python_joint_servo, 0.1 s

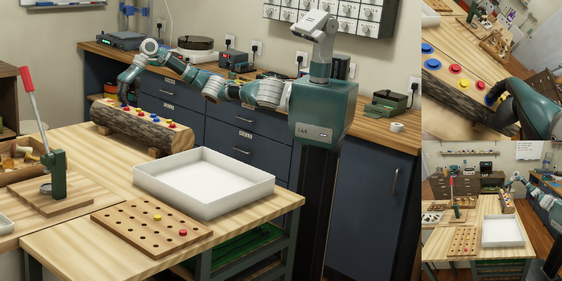R joints 117 122 -74 71 85 -92 -38, 137 -740 143, 0 -1 -100, 96 -29 0, 33, tips 15 23 125, 23 70 125, 6 70 125, -10 40 66, -21 39 59. Torso joints 615. Base. Camera 1965 556 800, -84 -42 -34, -47 88 6
arm.servo_j([2.047, 2.121, -1.290, 1.236, 1.477, -1.602, -0.655])
arm.gripper.move(0.033)
arm.move_thumb(0.015, 0.023, 0.125)
arm.move_index(0.023, 0.070, 0.125)
arm.move_middle(0.006, 0.070, 0.125)
arm.move_ring(-0.010, 0.040, 0.066)
arm.move_little(-0.021, 0.039, 0.059)
torso.move(0.615)
base.move(0.000, 0.000, 0.000)

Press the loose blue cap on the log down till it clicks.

arm.servo_j([2.065, 2.148, -1.348, 1.236, 1.483, -1.574, -0.676])
arm.gripper.move(0.034)
arm.move_index(0.024, 0.071, 0.126)
arm.move_middle(0.006, 0.071, 0.126)
arm.move_little(-0.021, 0.039, 0.060)
torso.move(0.614)
